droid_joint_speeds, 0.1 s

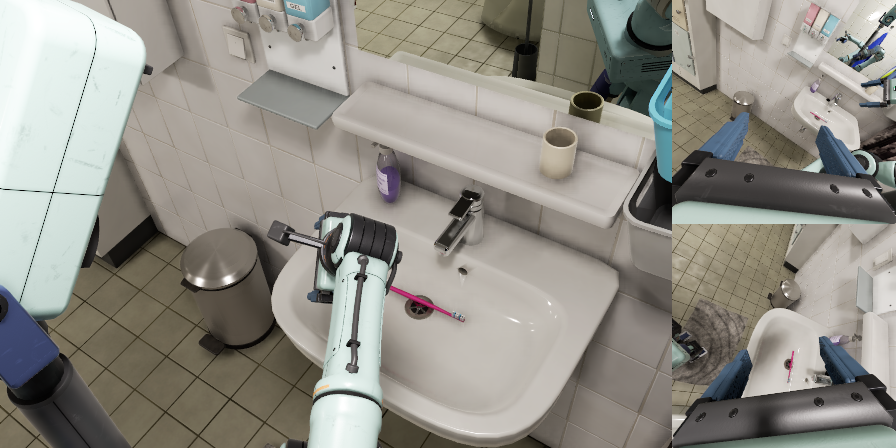R joints 26 -45 1 120 11 61 80, 218 -302 1216, 64 11 -76, 71 -45 53, 94. L joints 26 -51 -19 124 41 85 105, 143 248 1261, 70 -61 -38, -57 -79 23, 94. Torso joints 340. Camera -423 -175 1991, 66 -16 -73, -36 -92 -12

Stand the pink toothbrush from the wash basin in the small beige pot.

[-0.11, 0.22, -0.04, 0.02, -0.29, -0.14, -0.45, 0.00, 0.00, 0.00, -0.01, 0.00, 0.00, 0.00, 0.00, 0.00, 0.000]
